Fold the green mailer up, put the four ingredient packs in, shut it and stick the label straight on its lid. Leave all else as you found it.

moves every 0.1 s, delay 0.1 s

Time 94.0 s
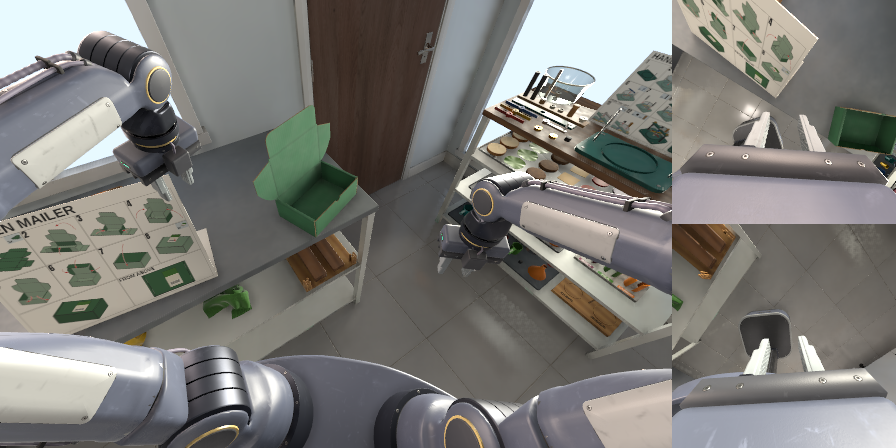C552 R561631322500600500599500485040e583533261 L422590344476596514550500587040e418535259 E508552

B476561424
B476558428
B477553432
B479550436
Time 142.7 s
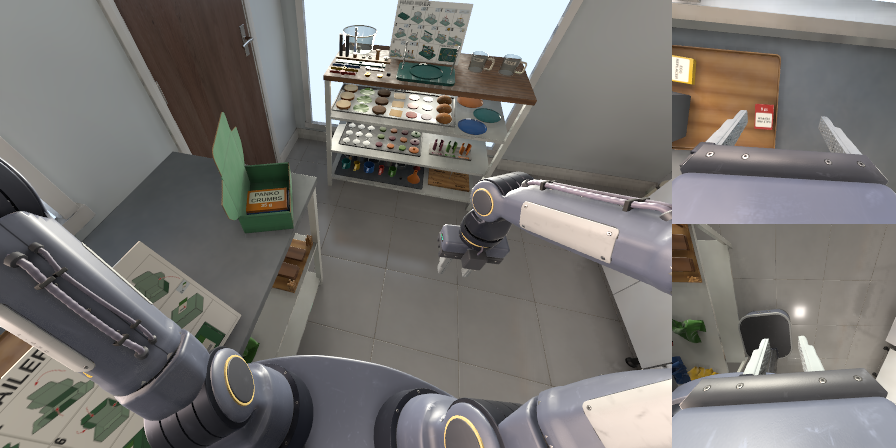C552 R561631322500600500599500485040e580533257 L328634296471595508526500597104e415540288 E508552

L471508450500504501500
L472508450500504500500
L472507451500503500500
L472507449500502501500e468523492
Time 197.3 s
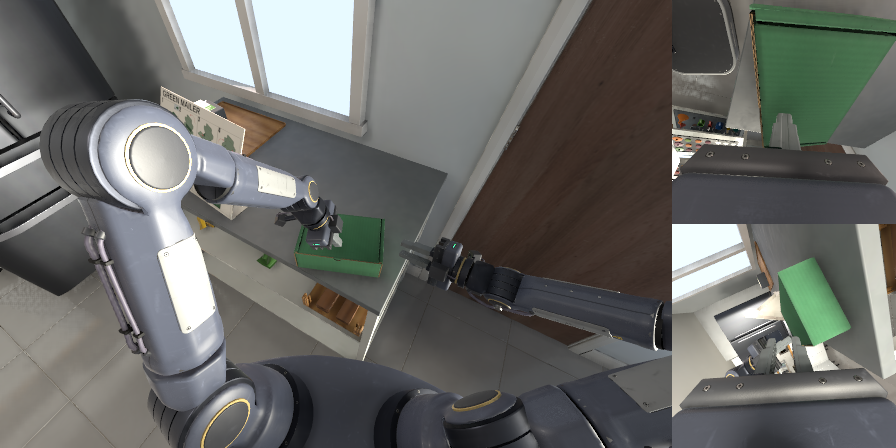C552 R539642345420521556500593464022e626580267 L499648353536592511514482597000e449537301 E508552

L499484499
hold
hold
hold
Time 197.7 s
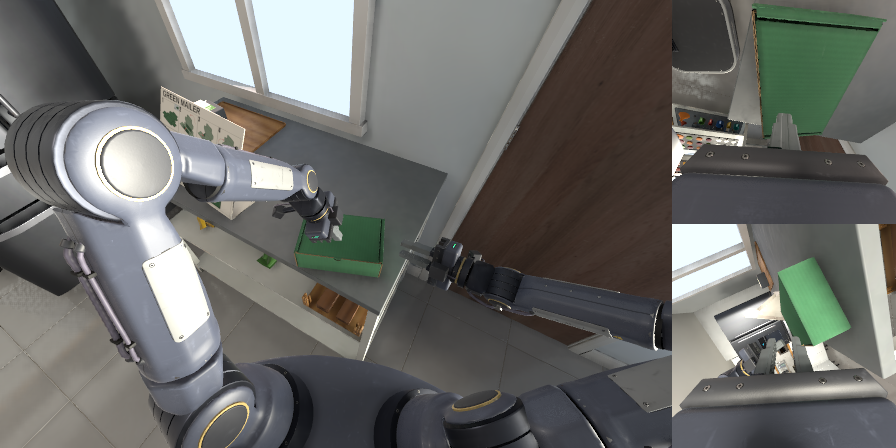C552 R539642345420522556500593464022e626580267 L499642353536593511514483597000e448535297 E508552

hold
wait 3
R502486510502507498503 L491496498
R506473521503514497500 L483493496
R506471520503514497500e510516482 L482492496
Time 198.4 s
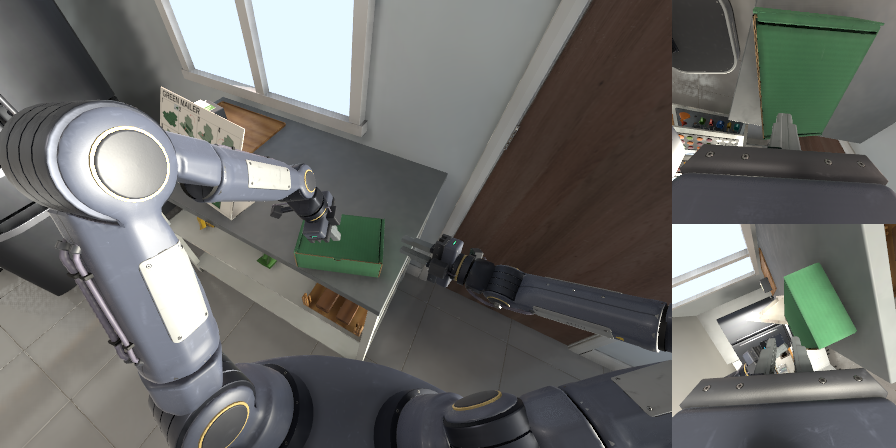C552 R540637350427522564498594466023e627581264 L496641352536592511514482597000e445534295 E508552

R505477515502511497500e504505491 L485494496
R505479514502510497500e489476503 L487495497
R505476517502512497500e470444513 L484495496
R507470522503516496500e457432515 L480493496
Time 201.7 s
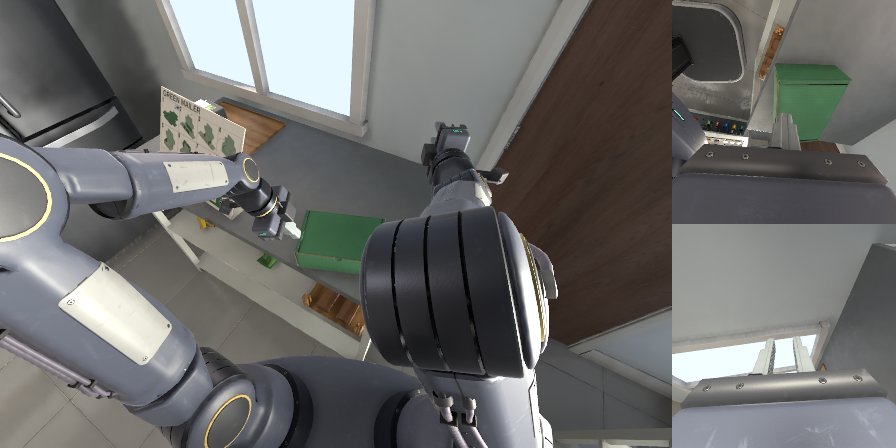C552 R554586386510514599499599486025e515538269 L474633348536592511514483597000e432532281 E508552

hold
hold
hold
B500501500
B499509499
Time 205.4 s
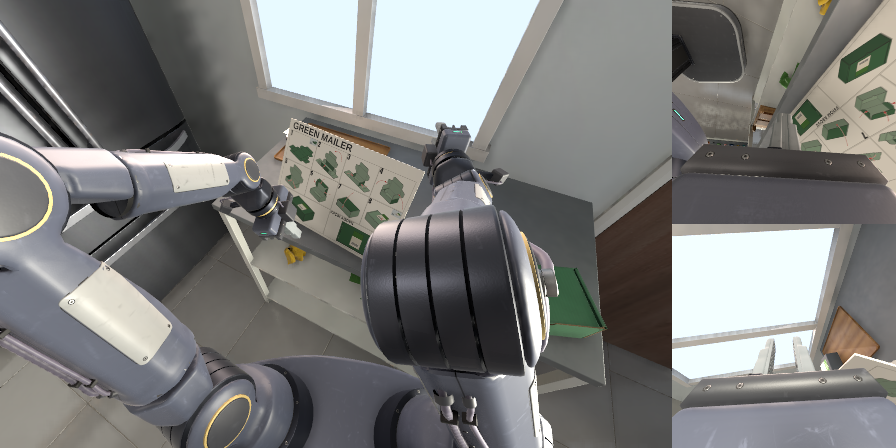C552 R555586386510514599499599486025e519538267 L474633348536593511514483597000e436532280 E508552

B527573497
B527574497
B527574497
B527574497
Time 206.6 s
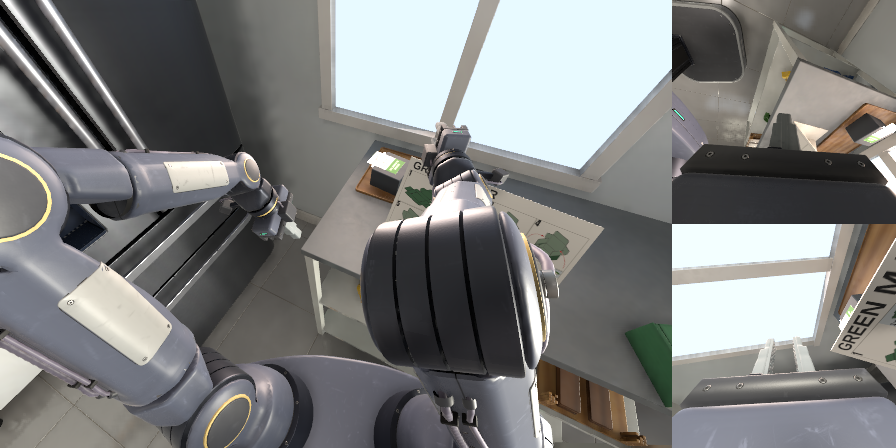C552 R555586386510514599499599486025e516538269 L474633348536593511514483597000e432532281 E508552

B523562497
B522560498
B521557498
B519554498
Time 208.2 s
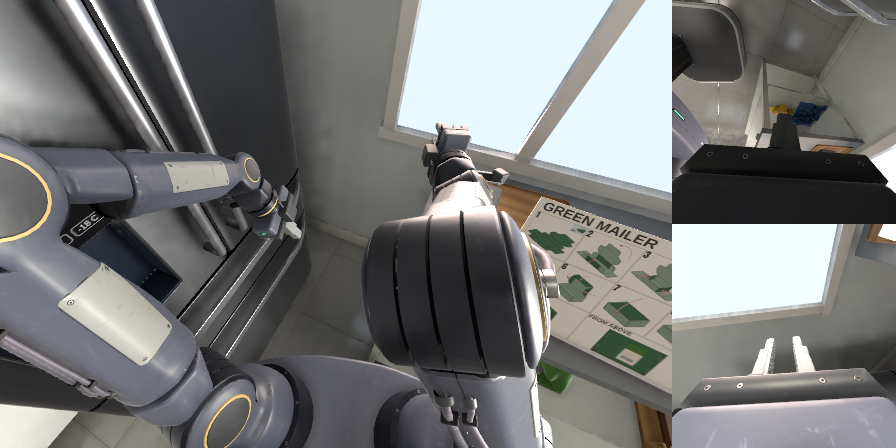C552 R555586386510514599499599486025e517538269 L474633348536593511514483597000e433532281 E508552

hold
hold
hold
hold
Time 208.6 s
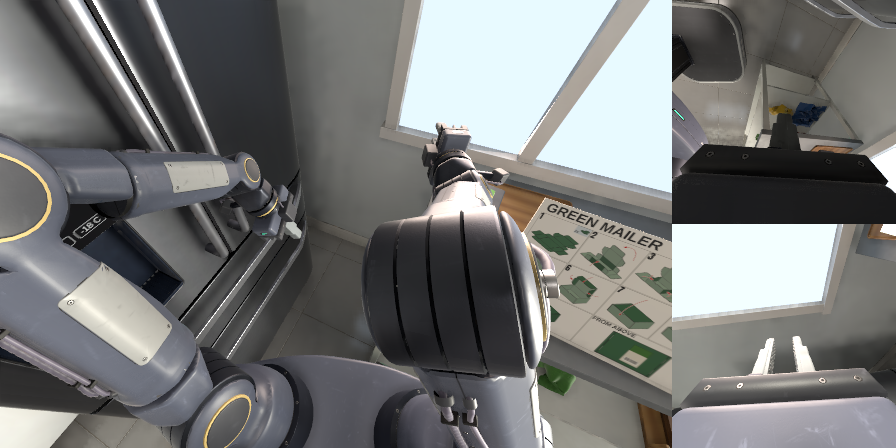C552 R555586386510514599499599486025e515538269 L474633348536593511514483597000e432532281 E508552

hold
R500499499
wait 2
R501500499
R500505500498500500500
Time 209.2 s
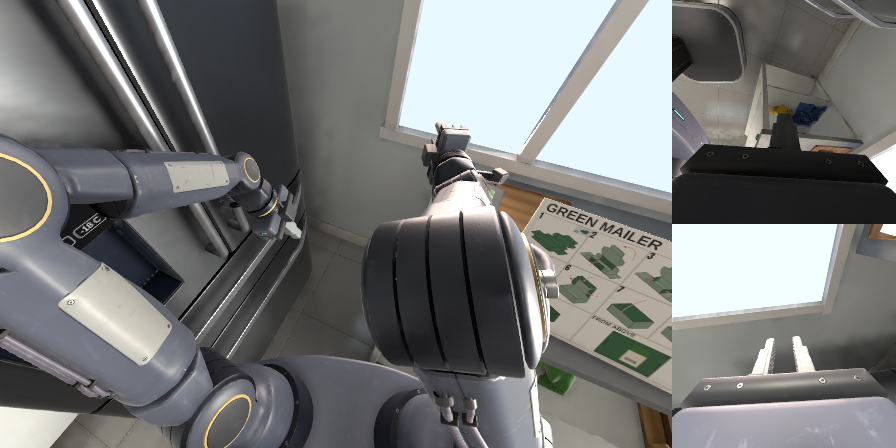C552 R555586386510514599499599486025e516538269 L474633348536593511514483597000e432532281 E508552

R498514502495500500500
R496524505491501501500e500503509
R496535506487502501500e499505513
R497544506483502500500e500506517
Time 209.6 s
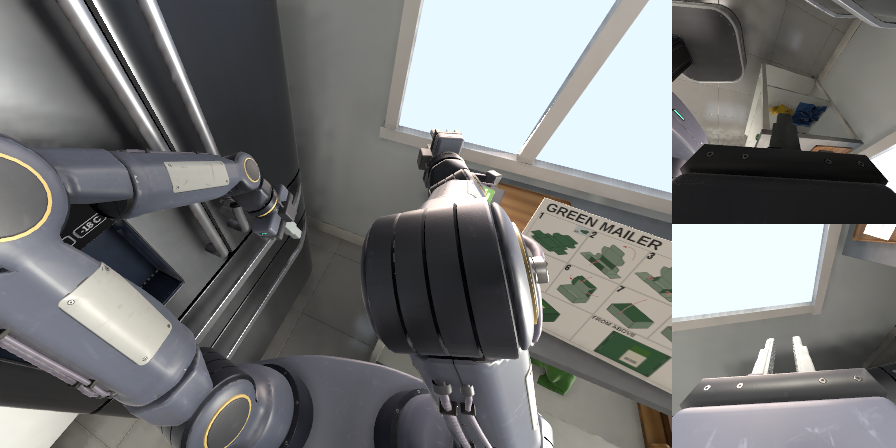C552 R553593388511523597498597477025e516539271 L474633348536593511514483597000e432532282 E508552

R498551505481504499500e502507521
R501556503479506498500e504508523
R504559500478508496500e505510526
R509558498479510495500e508512528
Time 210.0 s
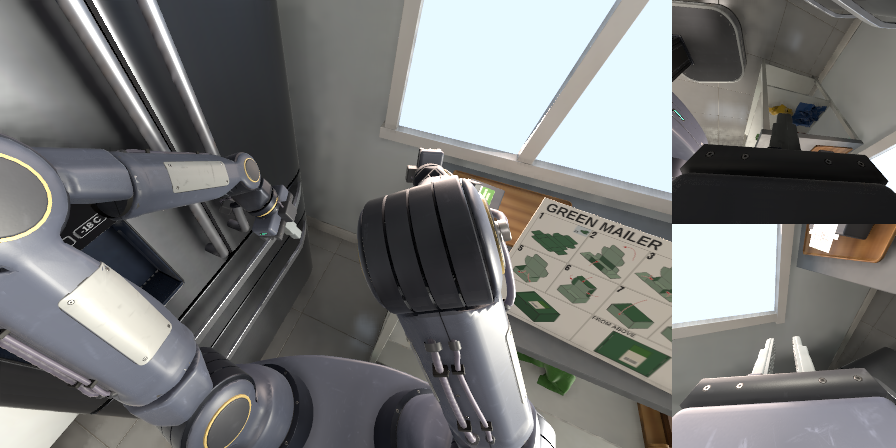C552 R553616390518549586497587451025e516542280 L474633348536593511514483597000e432532281 E508552

R513557496480512493500e510514531
R517551495483513491500e513515532
R520543497487514489500e515516534
R522535500491515487500e518519535
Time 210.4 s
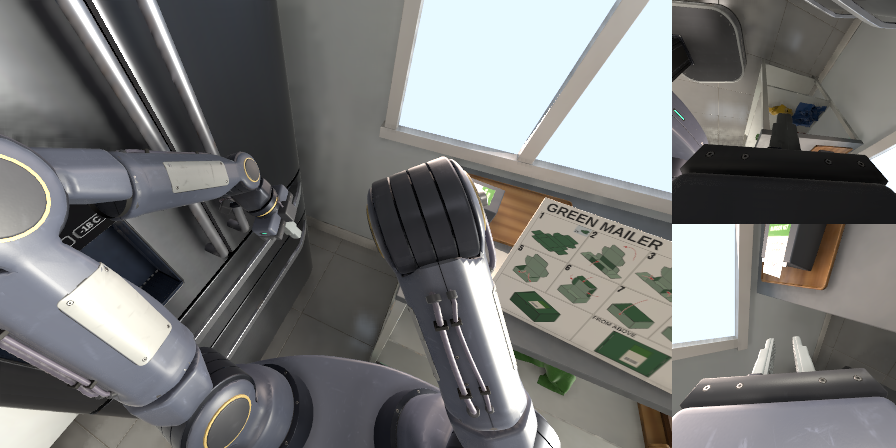C552 R560641389541566563495570429025e520550296 L474633348536593511514483597000e432532281 E508552

R522525503496515486500e520521533
R521517507502515486500e522523532
R518508511508514487500e523523530
R516501514512513487500e524524529
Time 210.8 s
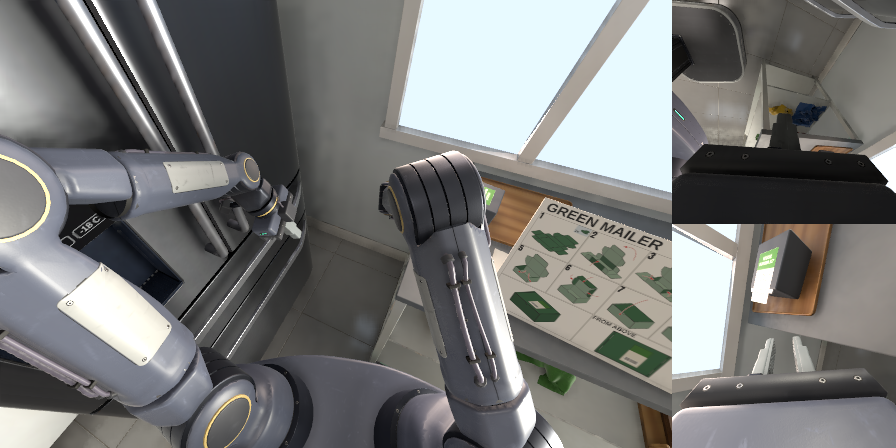C552 R568649392565555552494572431025e529558309 L474633348536593511514483597000e432532281 E508552

R515494516516512488500e525525527
R513488516520510490500e525525523
R511485514522509492500e525523519
R511483512523509493500e524523517
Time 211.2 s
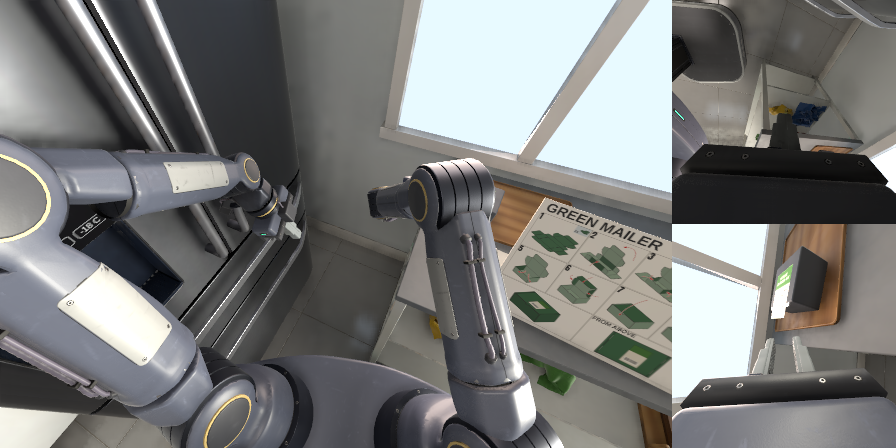C552 R573646398579534552496586449025e537566316 L474633347536593511514483597000e432532281 E508552

R512480509523509494500e523522515
R511482505522508496500e520520512
R510482502521507497500e519517509
R509484500518506497500e516515507
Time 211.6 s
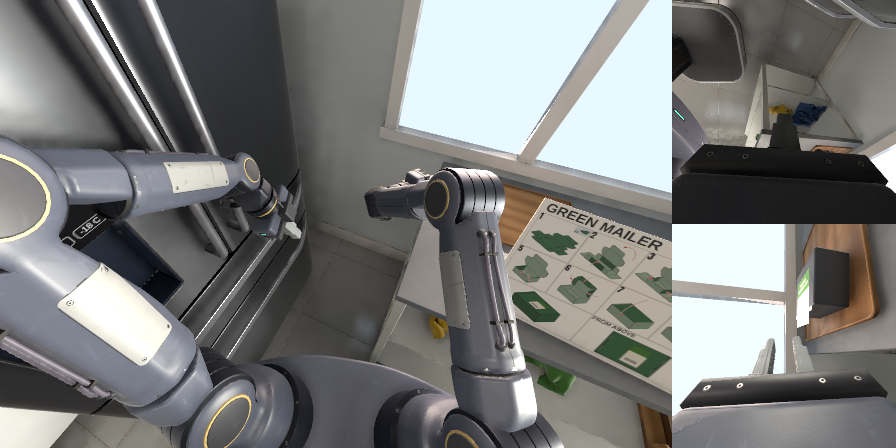C552 R577639402587512548497598480025e546575322 L474633347536593511514483597000e432532281 E508552

R508487499514505497500e513513505
R506491498510503498500e509510504
R504494498507502499500e505506502
hold
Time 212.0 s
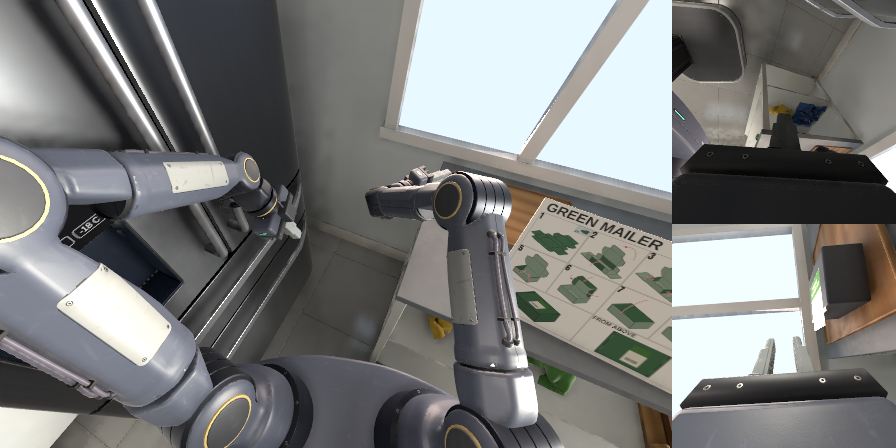C552 R580634402590500544500600500025e552580325 L474633347536593511514483597000e432532281 E508552

hold
R506516502
R512533504
R516541506
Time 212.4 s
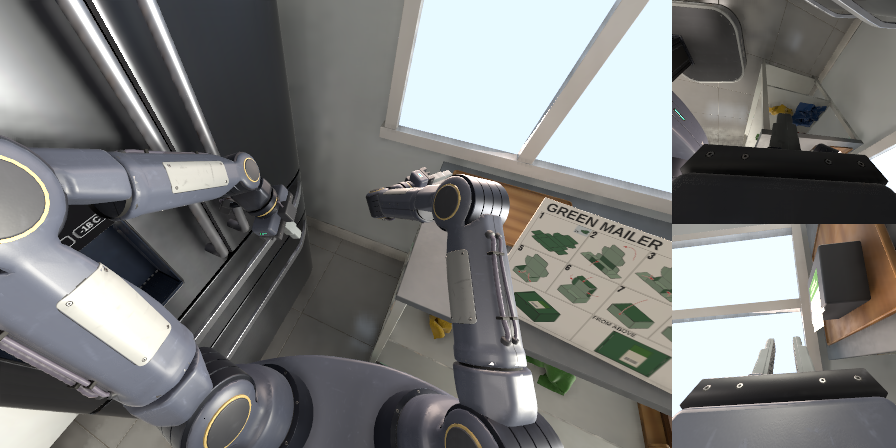C552 R581638403590500544500600500025e553582326 L474633347536593511514483597000e432532281 E508552

R516536506
R516527506
R517519506
R517509507
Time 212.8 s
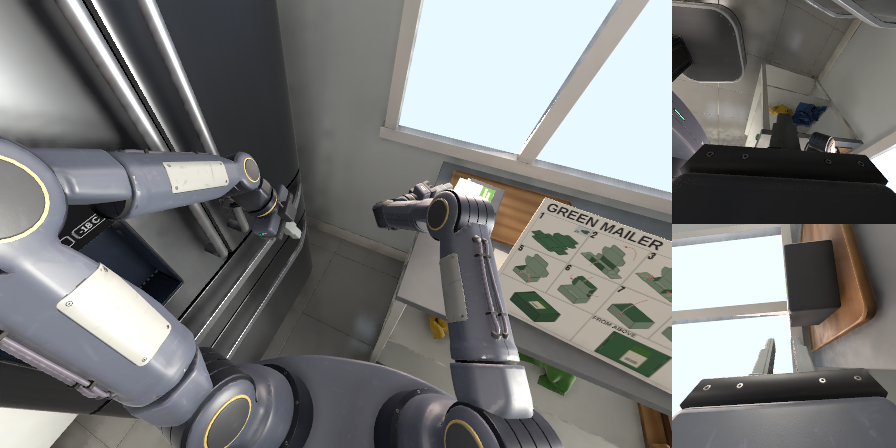C552 R589653406590500543500600500025e555596329 L474633347536593511514483597000e432532281 E508552

R515503507
R514499506
R512499504
R508499502
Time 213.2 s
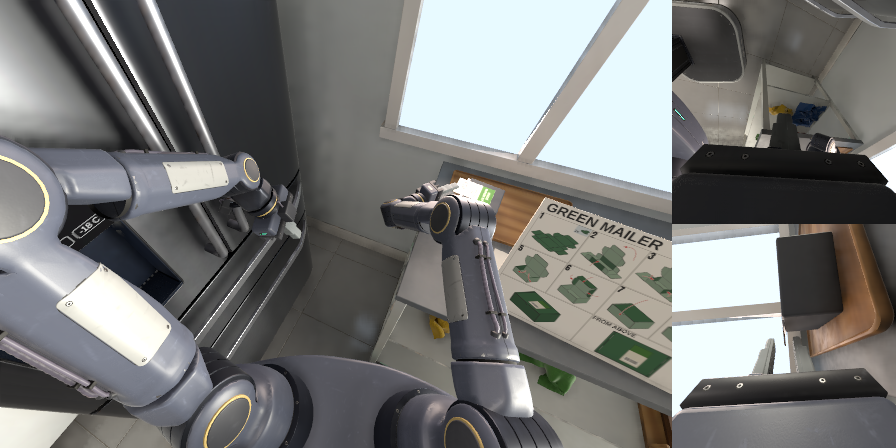C552 R594654409590500544500600500025e556598330 L474633347536593511514483597000e432532281 E508552

hold
hold
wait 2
R500499499500500499475
hold
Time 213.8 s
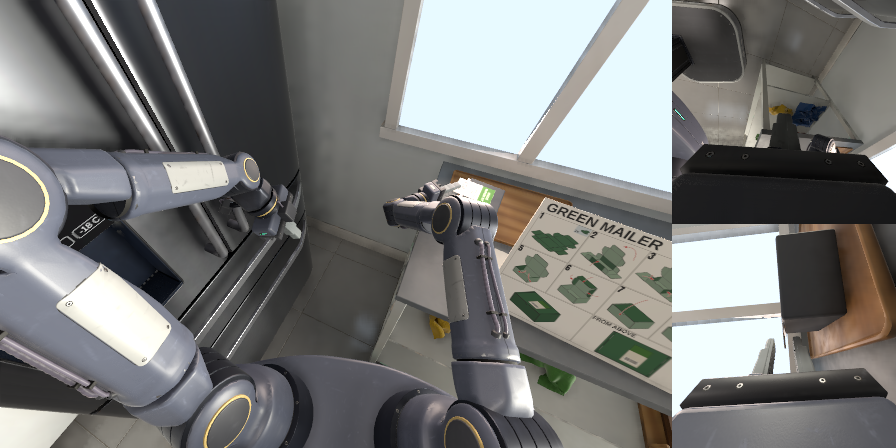C552 R595654409590500544500600500025e557598330 L474633347536593511514483597000e432532281 E508552

R500499499500500500500
hold
hold
hold
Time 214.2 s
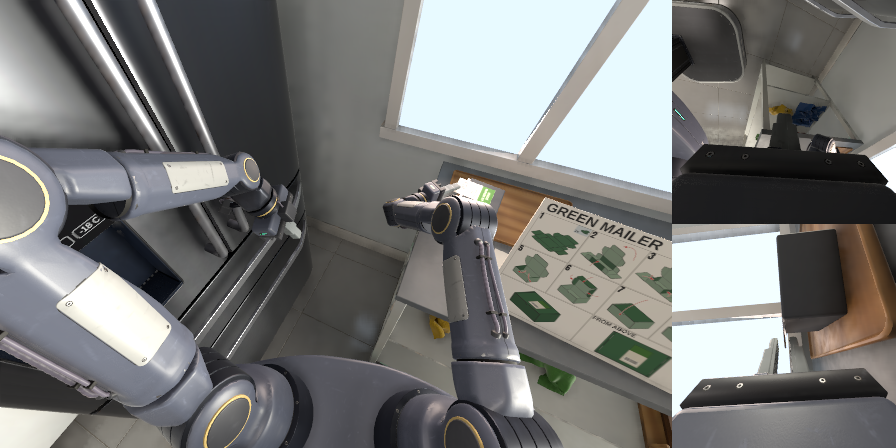C552 R595654409590500544500600500008e557598330 L474633347536593511514483597000e432532281 E508552

hold
hold
hold
hold
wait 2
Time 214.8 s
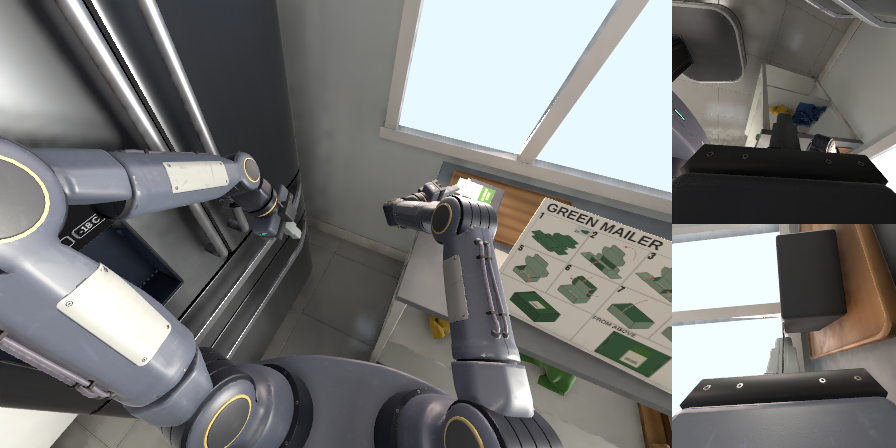C552 R595654409590500544500600500000e557598330 L474633347536593511514483597000e432532281 E508552

R500498499
hold
hold
hold
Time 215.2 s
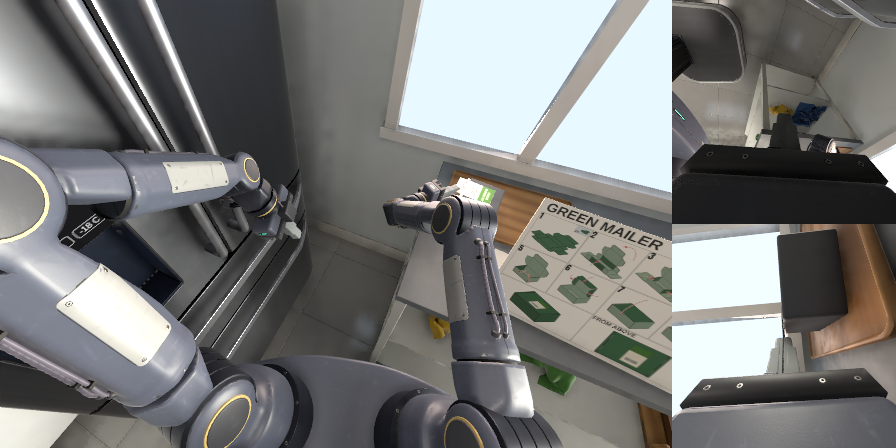C552 R595653409590500544500600500000e557598330 L474633347536593511514483597000e432532281 E508552

R500495499
R500491499
R499484499
R497476499
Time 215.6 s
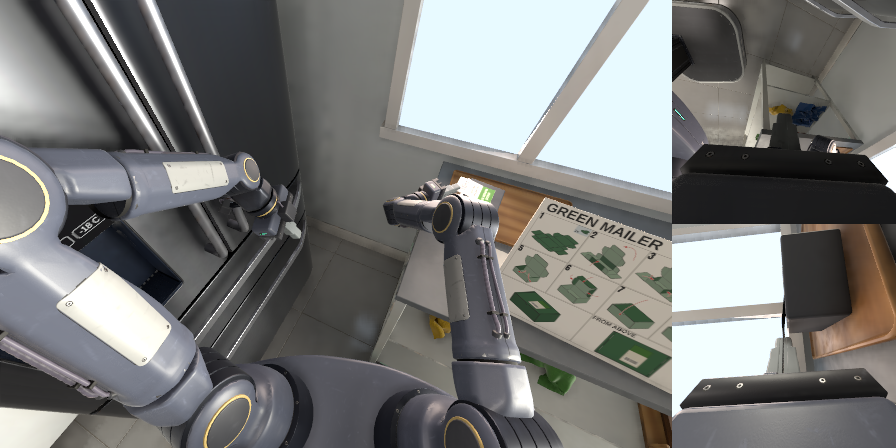C552 R596651409590500544500600500000e558596329 L474633347536593511514483597000e432532281 E508552

R494463497500498500500
R491454495500495500500
R485452491500489500500
R479457489500484500500
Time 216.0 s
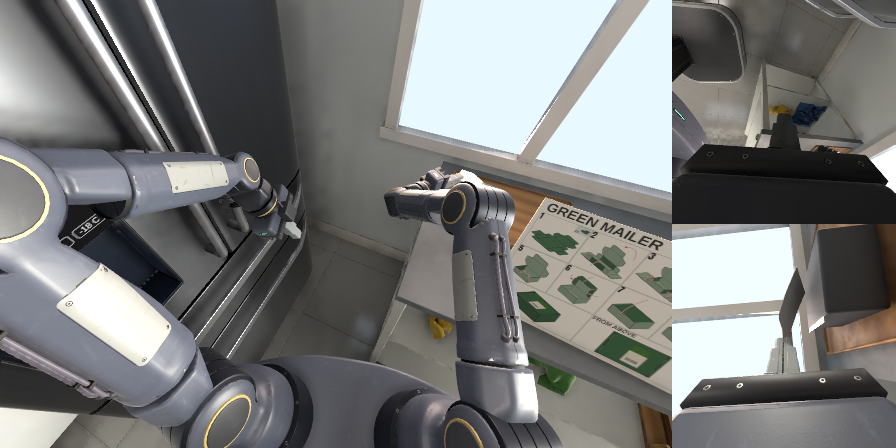C552 R592636408588500548500600500000e559579324 L474633347536593511514483597000e432532281 E508552

R476460488500481500500
R475461488500480500500
R476462488500480500500
R475462488500480500500
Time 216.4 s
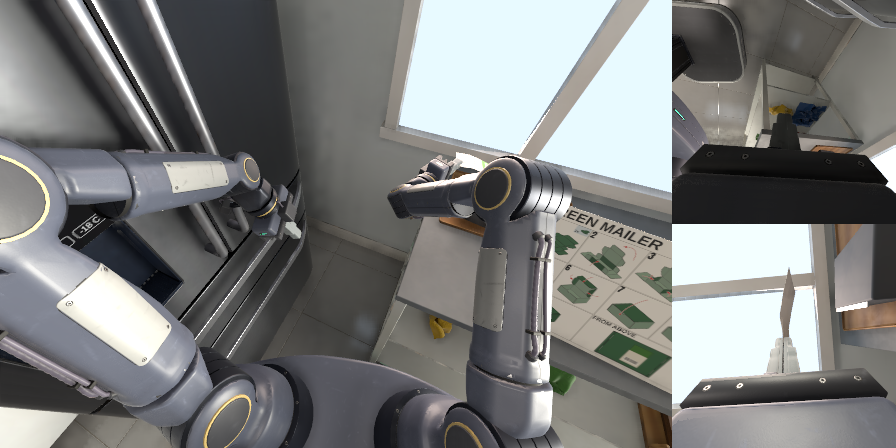C552 R584621404573500568500600500000e562563315 L474633347536593511514483597000e432532281 E508552

R475461487500480500500
R475461487500481500500
R475461487500481500500
R474461487500480500500
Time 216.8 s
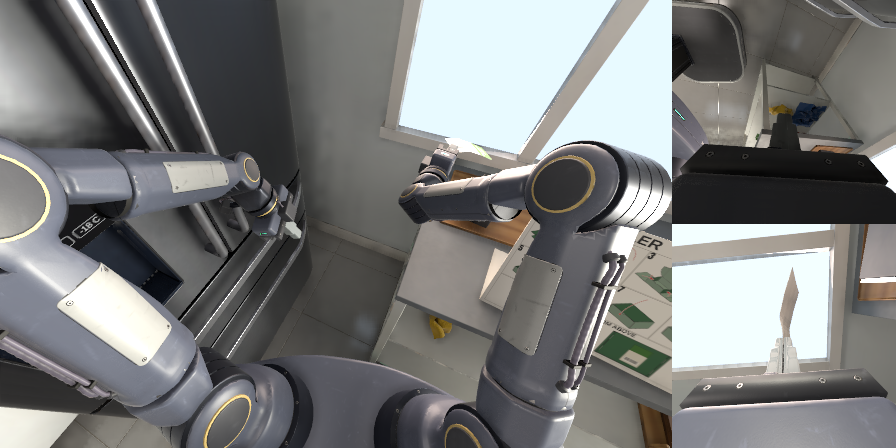C552 R572603399549500587500600499000e568545296 L474633348536593511514483597000e432532281 E508552

R473460486500479500500
R474461485500480500500
R474462485500480500500
R476465486500482500500
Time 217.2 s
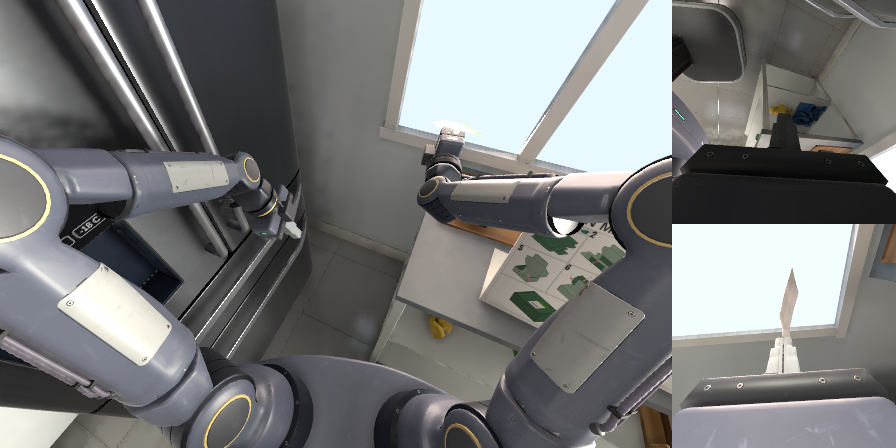C552 R560587393521500598501600499000e574537278 L474633348536593511514483597000e432532281 E508552

R485477490500489500500
R494490495500495500500
hold
hold
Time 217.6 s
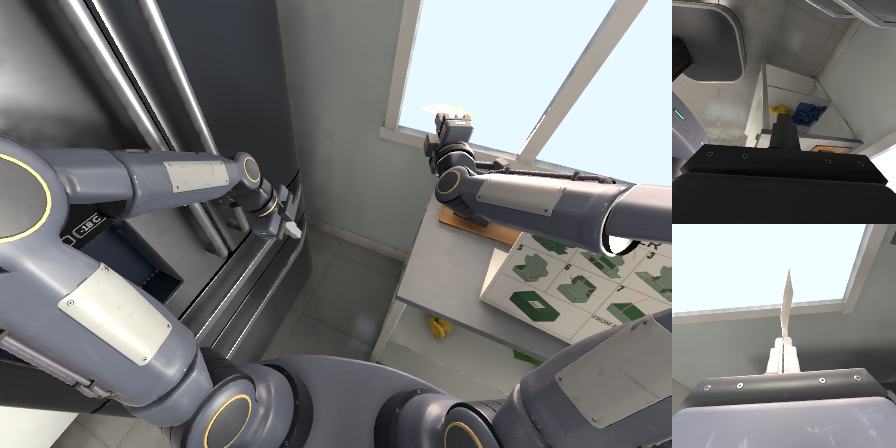C552 R555579390507501600501600499000e576535272 L474633348536593511514483597000e432532282 E508552

R500499499
R500499499 B499498500
B498494500
B497488500
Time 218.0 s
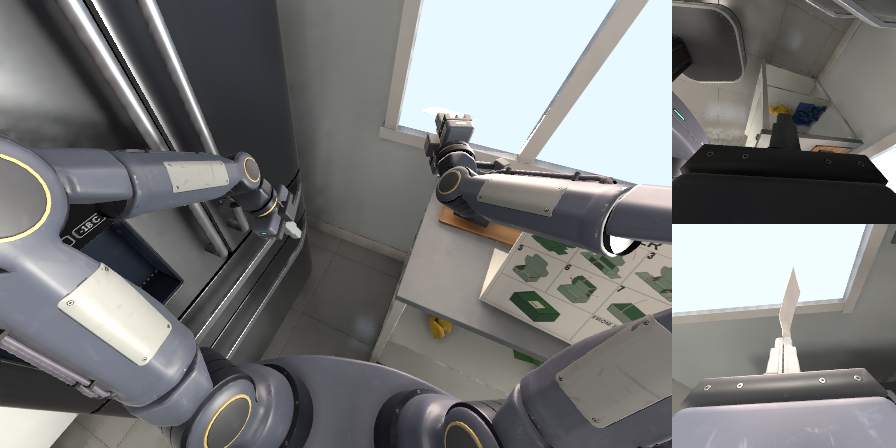C552 R555580390507501600501600499000e576535272 L474633348536593511514483597000e432532281 E508552

B495483500
B493479500
B492475500
B491470500
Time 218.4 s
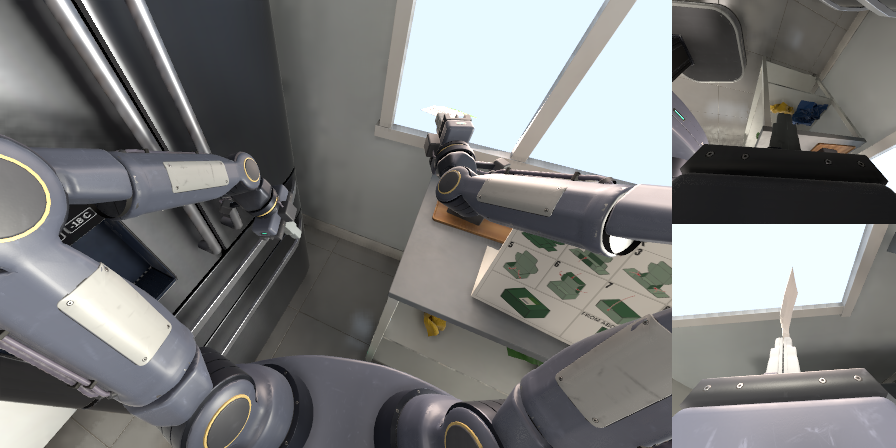C552 R555580390507501600501600499000e576535272 L474633348536593511514483597000e432532281 E508552

B489465500
B487461500
B486457499
B486454499
